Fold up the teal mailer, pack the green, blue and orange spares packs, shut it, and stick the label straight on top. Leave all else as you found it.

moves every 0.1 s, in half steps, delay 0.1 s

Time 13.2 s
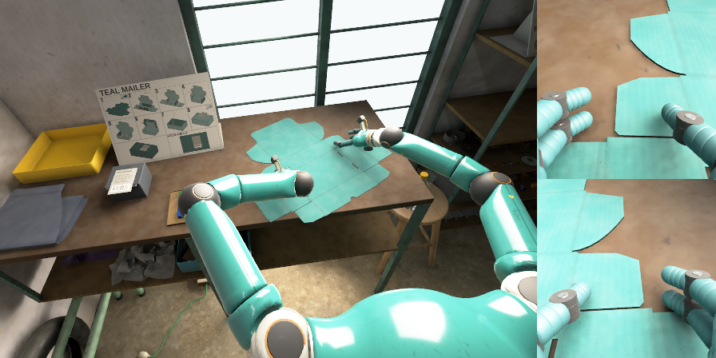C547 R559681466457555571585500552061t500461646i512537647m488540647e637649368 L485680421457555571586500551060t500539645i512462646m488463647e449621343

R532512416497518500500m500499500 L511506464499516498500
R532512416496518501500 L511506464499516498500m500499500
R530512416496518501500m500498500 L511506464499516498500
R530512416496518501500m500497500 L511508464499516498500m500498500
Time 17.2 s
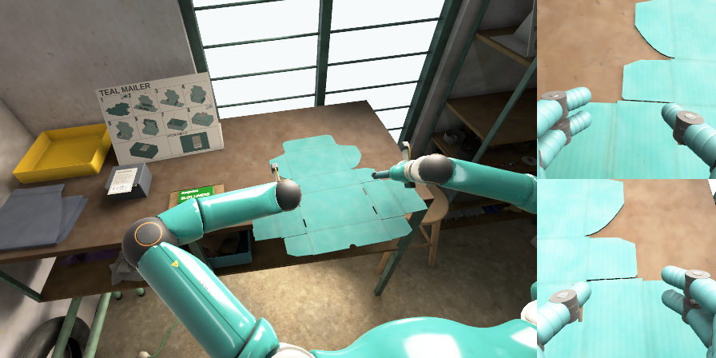C547 R580667405488573568598500518061t500460646i512537647m488539647e658641345 L492666389487572568598499519060t500539645i512462646m488462647e436610312

hold
hold
hold
hold
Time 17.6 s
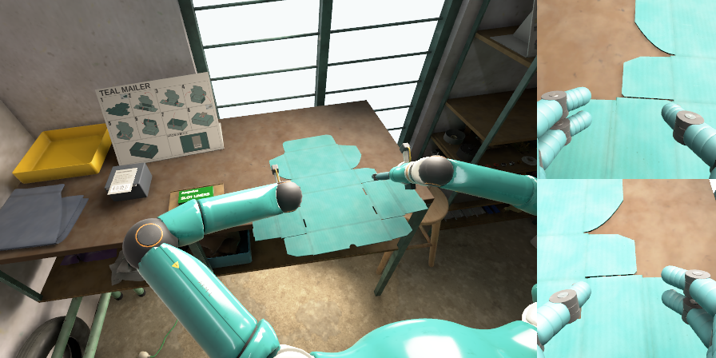C547 R580668405488573567598500518061t500460646i512537647m488539647e658641345 L492667390487573568598499519060t500539645i512462646m488462647e437610312

hold
R462510493487492492500 L522502459496502501500
R425520483475486484500 L546502414490502500500
R412526478474484482500 L557502403482500496500e516476505
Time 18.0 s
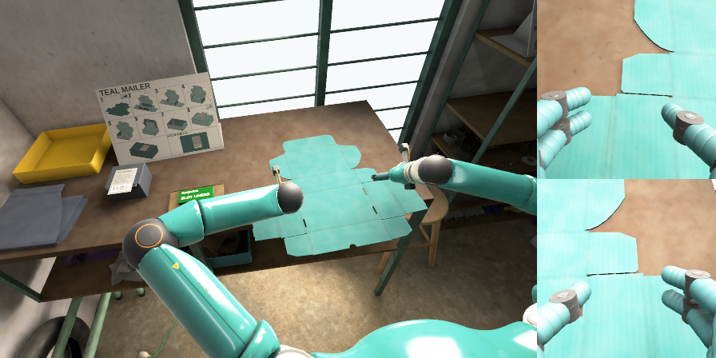C547 R577669404488576564598499520061t500461646i512538647m488539647e655641347 L494667386488573567598500518060t500539645i512462646m488462647e437609312

R414530479476486485500 L565502409472500493500e529470516
R418538481486492491500 L573502411466500495500e537472527
R427544482 L574506412466500495500e547474533
R454540489 L578514417470498497500e564476542
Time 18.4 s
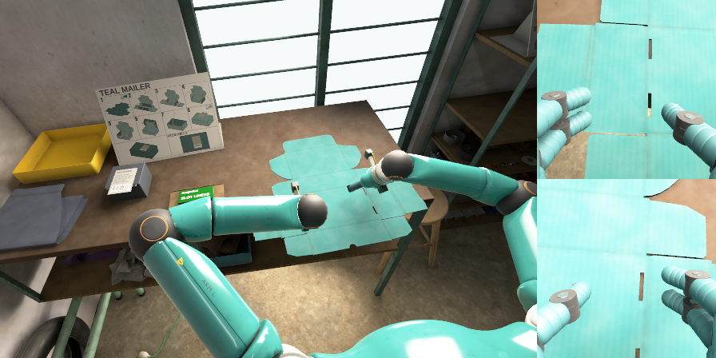C547 R558676400491586550595492530061t500461646i512538647m488539647e635642356 L508668365490584553598500518060t500539645i512462646m488462647e442604315

R485530496500500500500 L580524423475496504500e583480555
R500528500 L583538434482492513500e610486568
R503534500 L578552444490490520500e635496571
R504534499m500498500 L564568465500492517500e630514560
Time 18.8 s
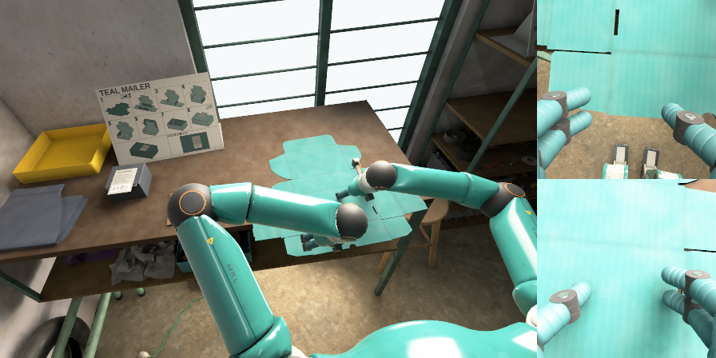C547 R552681398491586550595492530060t500461646i512538647m488540647e630645357 L525673347486592537598507521060t500539645i512462646m488462647e461599326

Rt500499500 L548582487508496511500e610532548
Rm500497500 L526590515510498507500
L509584538510500503500
R503534500 L499552533
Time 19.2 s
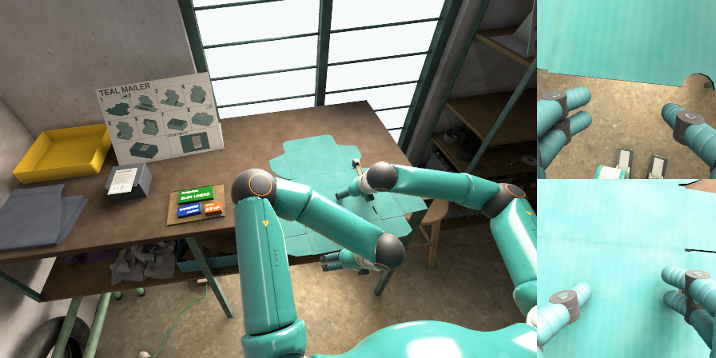C547 R552681398490585551595492530060t500461645i512538647m488540646e630646357 L535690343474588540595516526060t500539645i512462646m488462647e485606337

Rt500499501m500496501 L500518513502502499500
hold
Rm500495502 L500500503
L499496506
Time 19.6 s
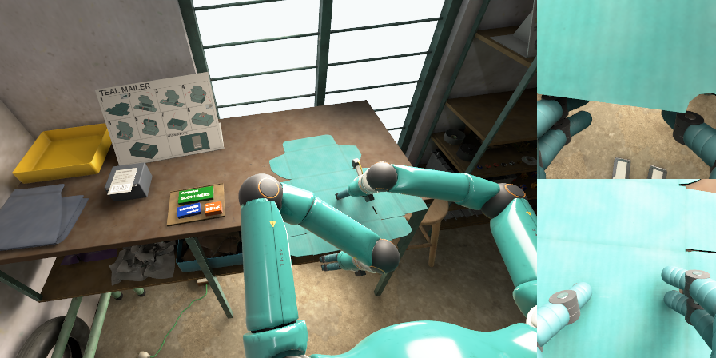C547 R552681398490586551595492531060t500462645i512538647m488540646e630646357 L535697347475587542595516526060t500539645i512462646m488462647e486611339

Rm500494502 L497476512
L497454520500498500500
L497438520500492500500
Rt500498501m500494501 L498430521499484498500e489456478
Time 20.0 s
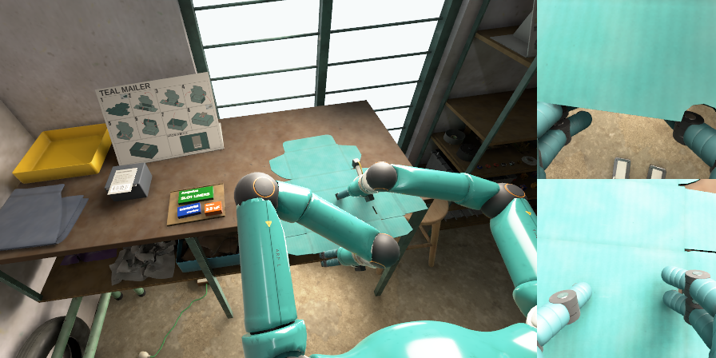C547 R552681398491585551595492530060t500461645i512538647m488539646e630645357 L535690349474587542595515527060t500539645i512462646m488462647e483606337

L493430530494480495500
Rm500493501 L487434540489480488500
L480444547486486485500i500500501
Rt500499501 L477454550485492484500
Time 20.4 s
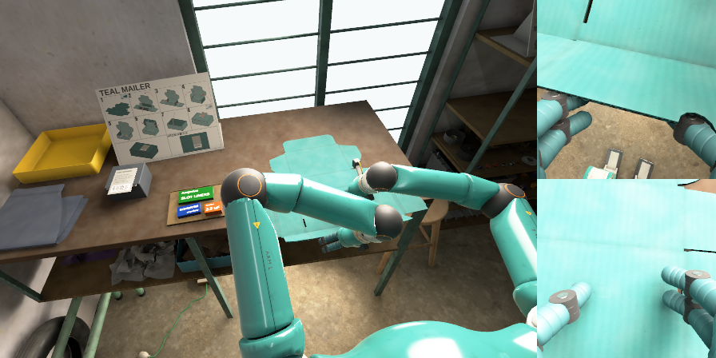C547 R552681398491585551595492530061t500461645i512538647m488539647e630646357 L533676355474591533591511539060t500539645i512462646m488462647e475601333

L477468552487498482500
Rm500493501 L476478555487500482500
L475486556490500483500i500500499
Rm500493501 L478496554491500484500
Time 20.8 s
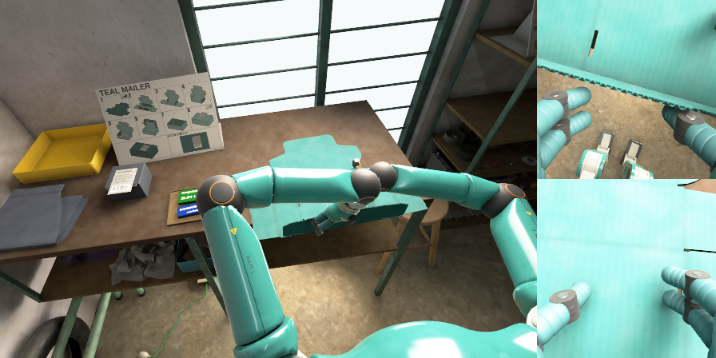C547 R552681398491585551595492530060t500461646i512538647m488539647e630646357 L529669364486596523592504538060t500539645i512462647m488462647e465603330

L483506548494500489500
Rm500492501 L488514541
L491516532t500500501e502504503
L492516523500498500500
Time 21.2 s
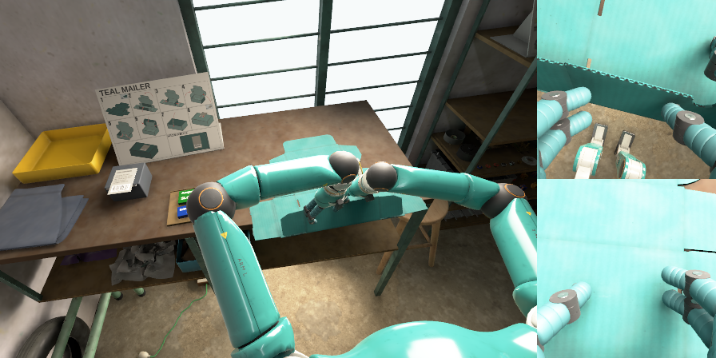C547 R552681398491585551595492530060t500461646i512538647m488539647e630646357 L526670372492598520593500537060t500539645i512462646m488462647e462606331

Rm500492500 L495510516
L495510514
R503536500494498499500 Lt500501500
Lt500502500
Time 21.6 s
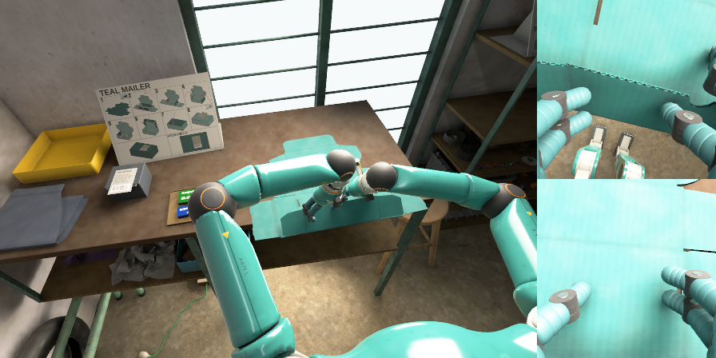C547 R552681398491585551595492530061t500461646i512538647m488539647e630645357 L526671374493598520593499537059t500538646i512462646m488462647e463607331

hold
L496508511
L496504505t500503500
L502480479504496509500
L501454452510498513500t500507500i500496500m500496500
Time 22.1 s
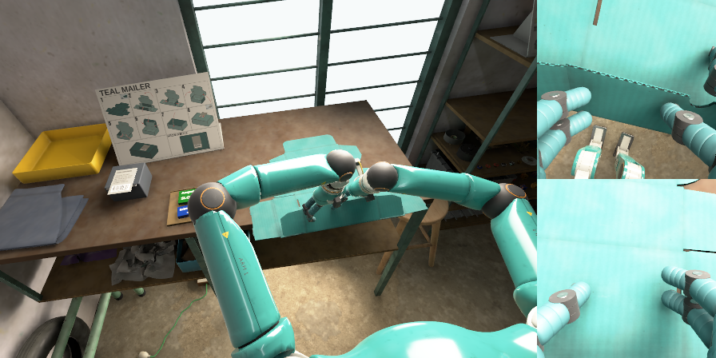C547 R552681398491585551595492530061t500460646i512538647m488538646e631645357 L526670373492598520593500537060t500539645i512462646m488462647e463605330

L477444452515508504500t500506500
L445446473519518488500t500506500
Rt500501500 L415452493522528479500t500502500
L400462510521534474500t500502500i500496500m500496500e370528390
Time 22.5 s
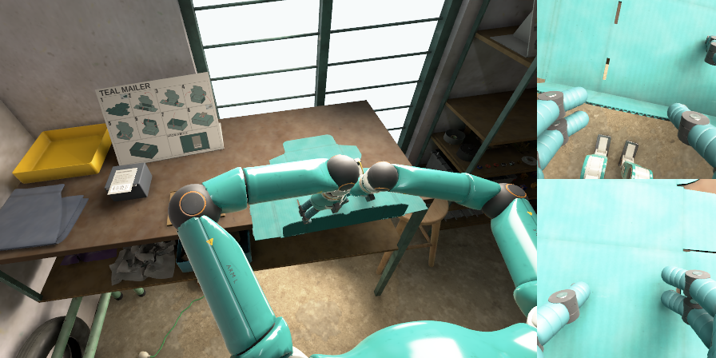C547 R552681398490586551595493530061t500460646i512538647m488538646e631646357 L521659365494595531595496531069t500545645i512459646m488459647e453601322

Rt500501500 L401472531521532474500m500496500
R502530496 L414484552521526474500
R503504488493498498500 L430498577522522476500
R505474474489498496500m500492501 L439510595523518478500
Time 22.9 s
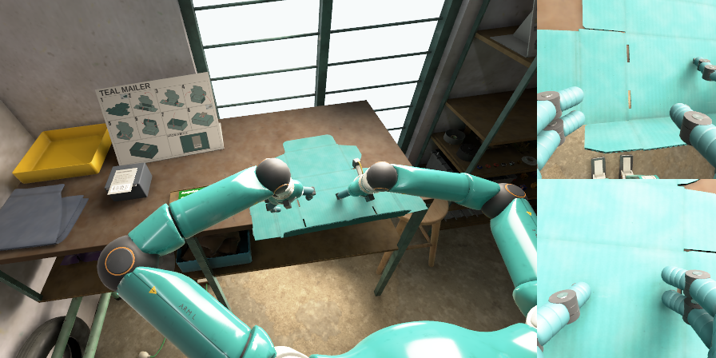C547 R552681398491586550595492530060t500461645i512538647m488538647e630645357 L499652374524586546596472504074t500547645i512456646m488455647e427611298

R507456465476500488500m500494500 L445514601524514479500
R505456459460500480500m500503500e459444508 L449516603523514478500e493532508
R503478453452498476500m500506500e453438507 L453524605521512472500e501536524
R504498452454498475500e460446503 L459532605517508465500e506548535
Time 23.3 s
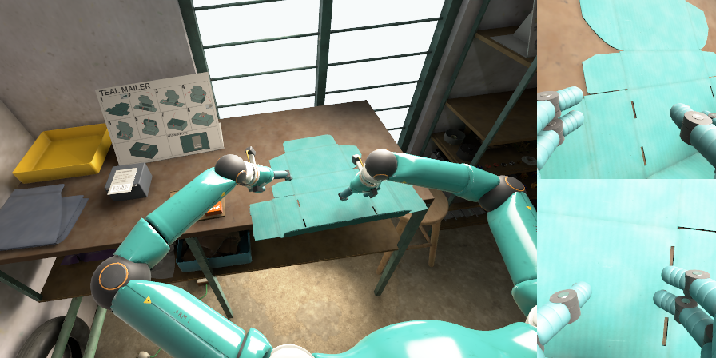C547 R553674390499594534594489532057t500461646i512538647m488531647e626638358 L490654393541573554590458488074t500547645i512455646m488455647e425617298

R507520450467498482500m500504500e480464500 L468542604512502456500
R507536452484500492500e505474496 L476550602509498451500
R506538471e510488497 L493560585506496458500
R502528489497500500500e506494498 L509566566505498469500
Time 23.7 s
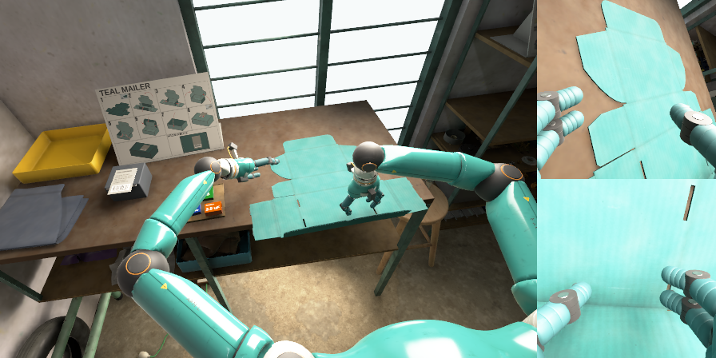C547 R555678379511599511592486537059t500461646i512538647m488537647e622629358 L483662416562552559573434481075t500547645i512455646m488455647e428630309

R502522499 L513544538502498483500
R501522502 L507516512
hold
R500508500
